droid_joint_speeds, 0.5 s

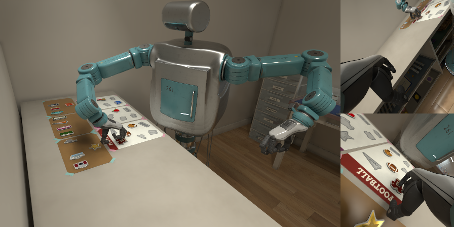R joints 79 37 -88 88 109 -89 -108, 407 -170 8, 0 1 -100, -92 39 0, 30, tips 16 16 108, 16 78 108, 6 44 74. L joints 79 125 -87 124 125 -47 -59, 273 459 132, 0 0 -100, -77 64 0, 28, tips 16 -17 107, 16 -76 107, 6 -44 75. Torso joints 261. Base. Camera 983 429 535, -80 -44 -41, -51 86 7

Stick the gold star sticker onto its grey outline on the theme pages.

[0.00, 0.27, 0.12, -0.07, 0.15, 0.37, 0.55, 0.69, 0.000, -0.006, -0.002, 0.000, 0.008, -0.001, 0.000, 0.000, 0.004, 0.00, 0.00, 0.01, 0.00, 0.00, 0.00, 0.00, 0.71, 0.000, 0.000, 0.000, 0.000, 0.000, 0.000, 0.000, 0.000, 0.000, -0.002, 0.000, 0.000, 0.000]
